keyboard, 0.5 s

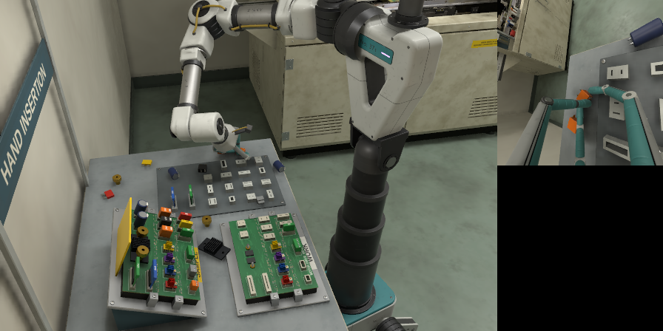R -33 876 1222, 28 70 65, -27 71 -65, 35, tips 0 19 187, 23 13 199, -23 13 200. Base. Camera 892, 0 61 79, 100 1 0

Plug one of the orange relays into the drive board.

> x10 index -8 -4 0 middle 8 -4 0
